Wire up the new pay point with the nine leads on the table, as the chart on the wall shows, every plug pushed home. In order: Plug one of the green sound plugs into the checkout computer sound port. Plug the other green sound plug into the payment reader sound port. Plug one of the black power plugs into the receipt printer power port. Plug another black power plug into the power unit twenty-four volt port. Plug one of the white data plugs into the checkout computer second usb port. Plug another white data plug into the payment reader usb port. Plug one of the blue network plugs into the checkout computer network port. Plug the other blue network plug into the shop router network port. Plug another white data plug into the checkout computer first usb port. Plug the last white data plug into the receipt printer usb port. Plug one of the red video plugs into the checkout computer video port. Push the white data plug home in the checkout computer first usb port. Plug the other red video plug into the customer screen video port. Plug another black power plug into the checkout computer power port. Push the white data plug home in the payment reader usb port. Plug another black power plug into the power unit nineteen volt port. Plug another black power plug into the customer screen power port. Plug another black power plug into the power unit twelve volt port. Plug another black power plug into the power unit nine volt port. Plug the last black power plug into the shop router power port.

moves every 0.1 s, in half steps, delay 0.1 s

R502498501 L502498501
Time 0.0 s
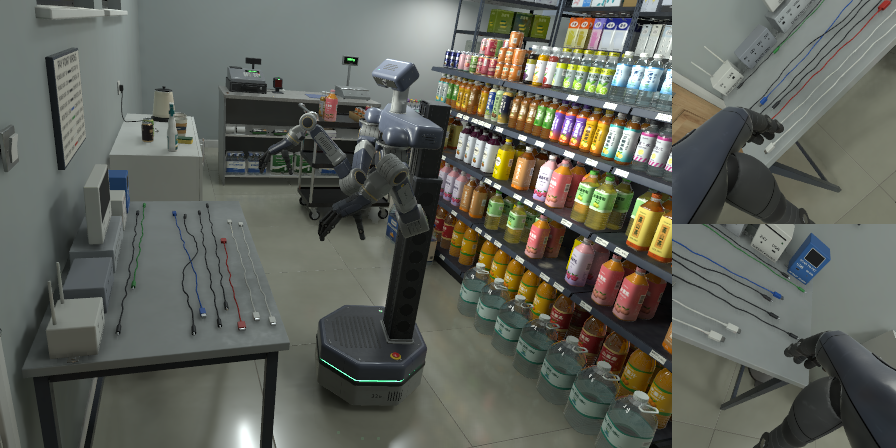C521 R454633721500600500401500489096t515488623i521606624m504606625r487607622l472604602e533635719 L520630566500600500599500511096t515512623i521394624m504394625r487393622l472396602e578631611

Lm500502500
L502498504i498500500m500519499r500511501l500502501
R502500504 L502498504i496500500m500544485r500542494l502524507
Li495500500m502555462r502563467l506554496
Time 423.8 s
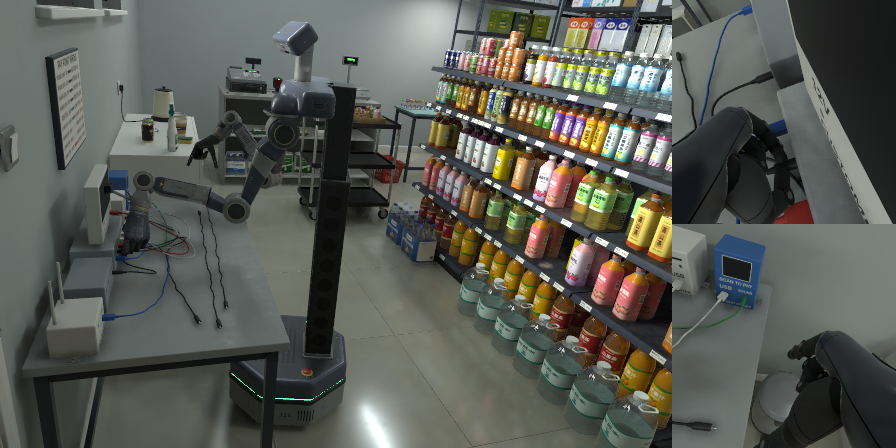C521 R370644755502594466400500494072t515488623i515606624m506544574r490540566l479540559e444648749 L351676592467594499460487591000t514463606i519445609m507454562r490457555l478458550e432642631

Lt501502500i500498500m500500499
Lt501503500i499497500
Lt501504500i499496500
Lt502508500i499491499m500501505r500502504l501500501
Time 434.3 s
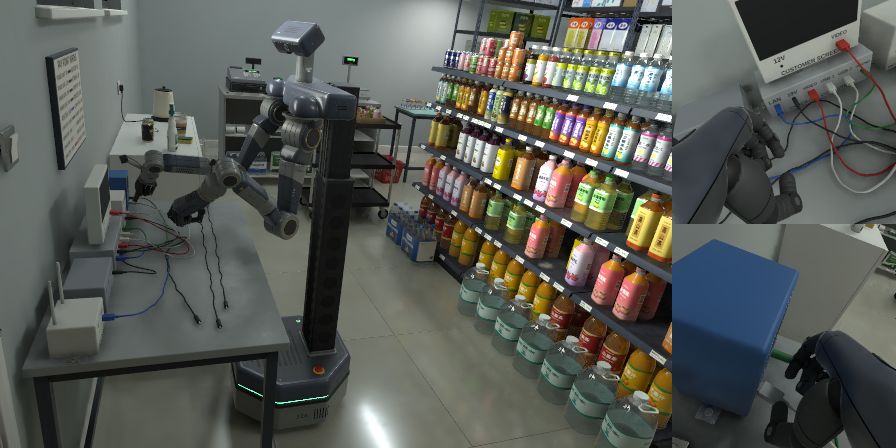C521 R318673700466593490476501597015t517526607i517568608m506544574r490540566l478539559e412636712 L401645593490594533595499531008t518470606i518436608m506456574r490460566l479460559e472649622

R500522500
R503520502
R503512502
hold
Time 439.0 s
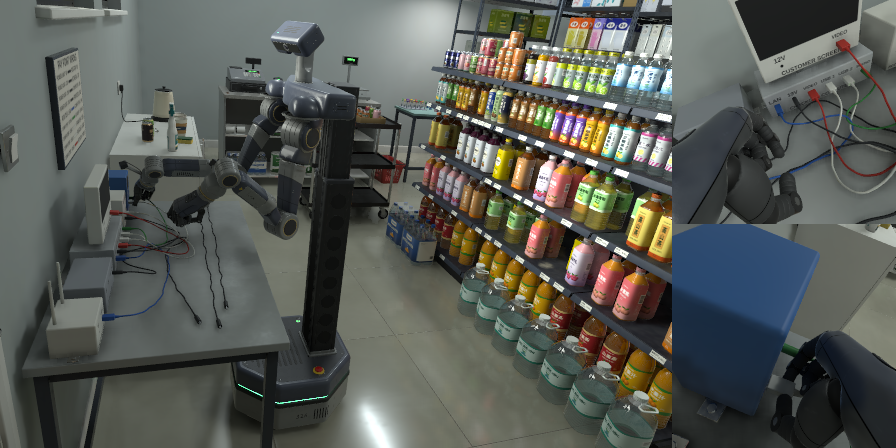C521 R316677701467593488469502595003t516535605i518559608m507545563r490543556l478542551e413638714 L401645593490594533595499531008t518470606i518436608m506456574r490460566l479460559e472649622

R497498500
R492498497t503517490i504482488
Rt501506497i501493497
R494498498t501499500i500500501
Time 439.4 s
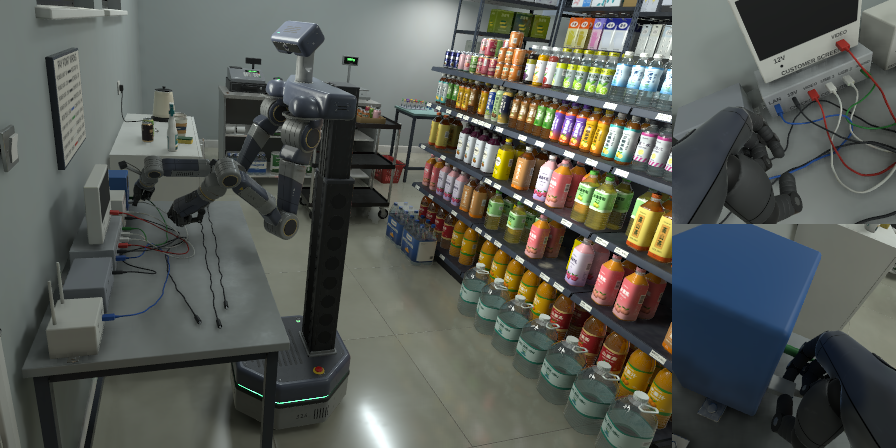C521 R316677701467594488470502595003t515535605i518560608m507545563r490543556l478542551e412637714 L401645593490594533595499531008t518470606i518436608m506456574r490460566l479460559e472649622

Rt501497500i500501500
Rt502496501i500502499
Rt501496501i500503499
Rt501493500i499506499m500499505r500498504l501498502
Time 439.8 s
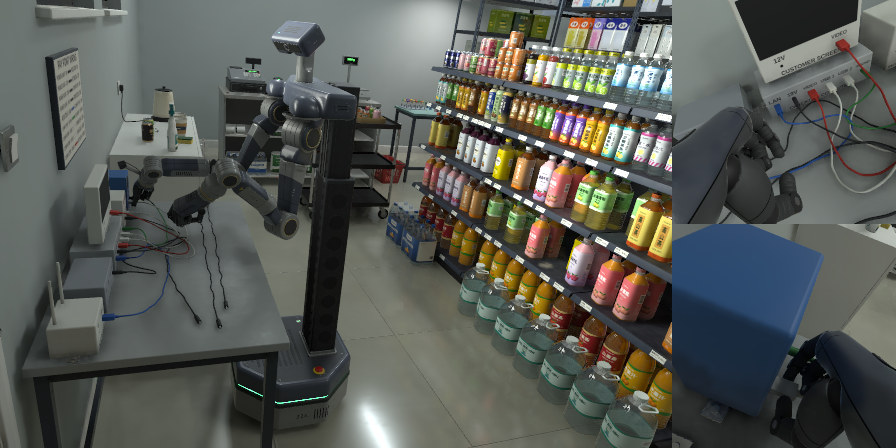C521 R315677700467593488469502595008t516531606i518562608m507545563r490543556l478542551e412637713 L401645593490594533595499531008t518470606i518436608m506456574r490460566l479460559e472649622

Rt501496500m500498507r500499503l501497503
Rm500498507r500498507l500498505
Rm500500506r500500504
R502498504m500500505r500500504l500500502
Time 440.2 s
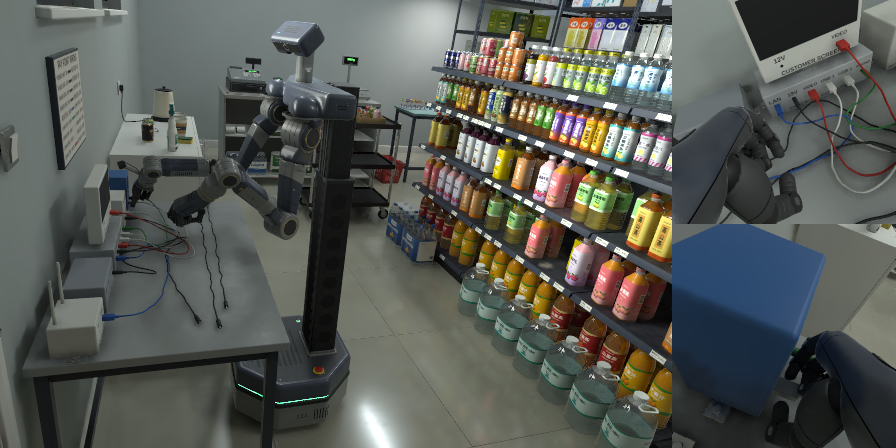C521 R315676700467593488469502595014t517526606i517567607m507543570r490541561l478539555e412637713 L401645593490594533595499531008t518470606i518436608m506456574r490460566l479460559e472649622

R506486505r500500502l501500502
R511474505r500500502
R517466507r500500502
R523466509i500499500l500500502
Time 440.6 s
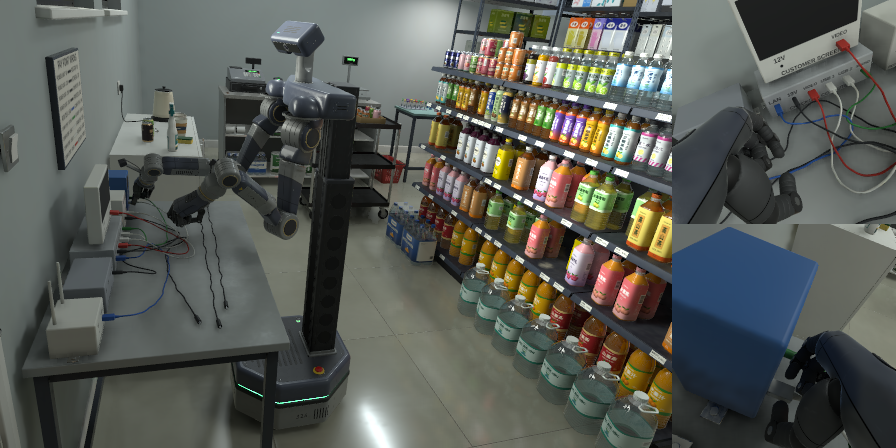C521 R316673701466593488469502595014t517526606i517568607m507543574r490541564l479539558e413638714 L401645593490594533595499531008t518470606i518436608m506456574r490460566l479460559e472649622

R516478504r500499501
R506492502r500499501
hold
hold
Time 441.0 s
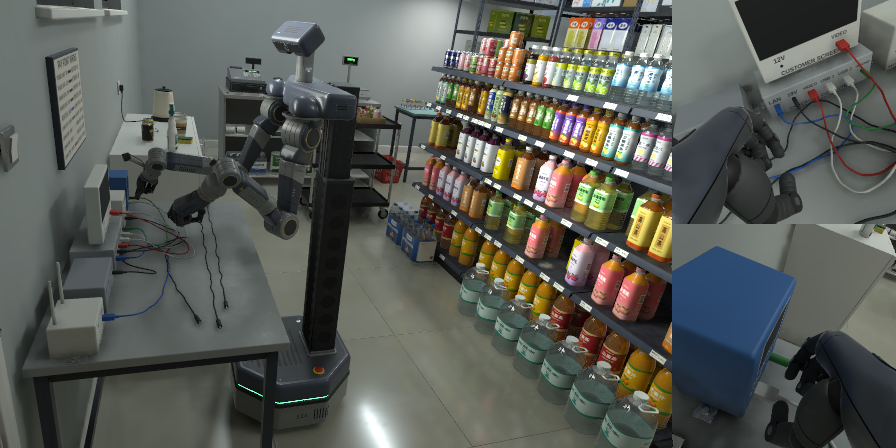C521 R319669701467593488469502595014t517526606i517567607m507543574r490540566l479539559e415639714 L401645593490594533595499531008t518470606i518436608m506456574r490460566l479460559e472649622

hold
R493514500t500499500i500501500
R487530498
R490534500
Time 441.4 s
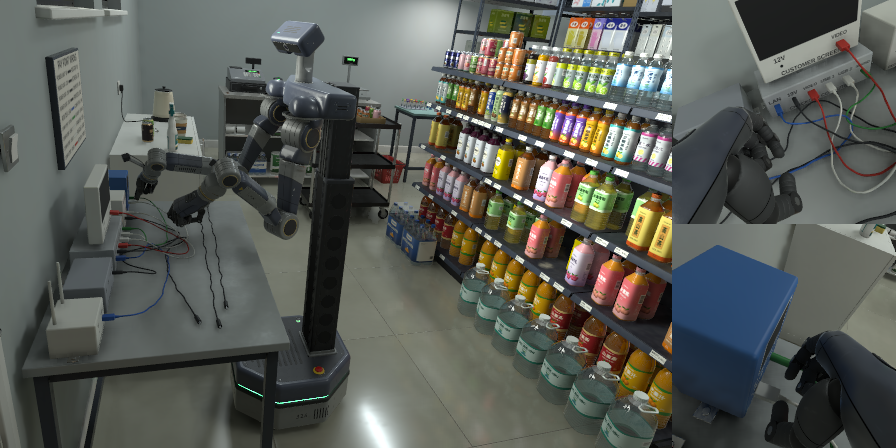C521 R318672701467593488469502595014t517526606i517567607m507543574r490540566l479539559e414638714 L401645593490594533595499531008t518470606i518436608m506456574r490460566l479460559e472649622

R497526500
R502514501
hold
hold
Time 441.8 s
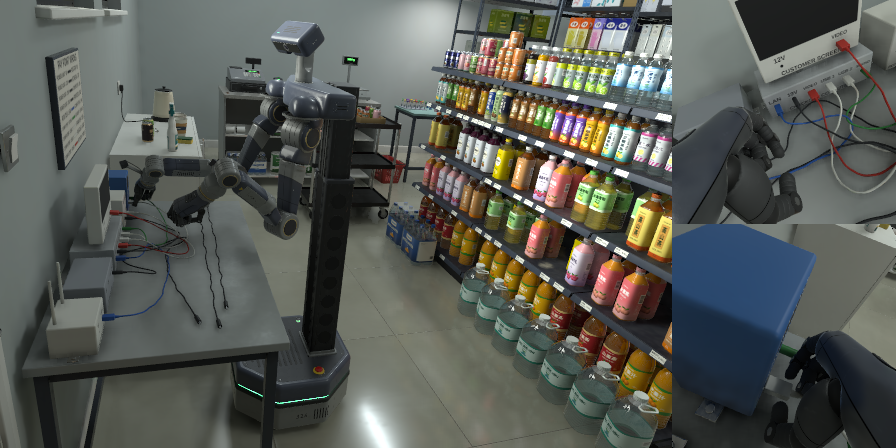C521 R317676701467593488469501595015t517526606i517567607m507543574r490540566l479539559e414638714 L401645593490594533595499531008t518470606i518436608m506456574r490460566l479460559e472649622

Rt500504500i500497500
Rt500505500i500496500
Ri500496500
R502500501t501503500i501496500
